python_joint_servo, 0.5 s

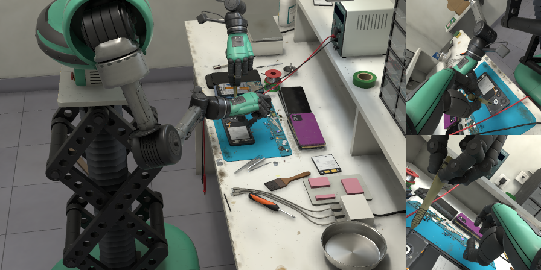R joints 18 20 -73 93 122 55 -87, 429 51 816, 61 12 -79, 77 16 62, 16, tips 17 25 106, 17 68 107, 6 44 74, -10 41 66, -21 39 60. L joints 50 64 -74 109 105 -51 -69, 361 147 890, 4 -9 -100, 10 99 -8, 6, tips 15 -35 125, 24 -56 125, 7 -58 125, -10 -41 59, -21 -40 54. Torso joints 343. Base. Camera 75 -1509 1888, 9 81 -58, 99 -12 -1
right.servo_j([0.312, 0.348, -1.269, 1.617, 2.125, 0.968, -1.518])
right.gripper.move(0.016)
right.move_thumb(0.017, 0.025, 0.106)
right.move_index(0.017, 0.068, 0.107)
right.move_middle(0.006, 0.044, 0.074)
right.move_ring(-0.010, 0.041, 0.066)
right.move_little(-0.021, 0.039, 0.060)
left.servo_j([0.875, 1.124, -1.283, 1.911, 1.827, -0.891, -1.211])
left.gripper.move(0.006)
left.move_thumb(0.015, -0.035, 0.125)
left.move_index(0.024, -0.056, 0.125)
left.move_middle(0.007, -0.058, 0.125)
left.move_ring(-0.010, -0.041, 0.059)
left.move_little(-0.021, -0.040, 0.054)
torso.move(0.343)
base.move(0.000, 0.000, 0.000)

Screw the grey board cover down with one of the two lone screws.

right.move_thumb(0.017, 0.025, 0.107)
right.move_index(0.017, 0.068, 0.108)
left.servo_j([0.905, 1.105, -1.298, 1.921, 1.765, -0.918, -1.135])
left.gripper.move(0.000)
left.move_thumb(0.015, -0.040, 0.123)
left.move_index(0.023, -0.054, 0.124)
left.move_middle(0.007, -0.055, 0.124)
left.move_ring(-0.010, -0.041, 0.060)
left.move_little(-0.021, -0.040, 0.055)
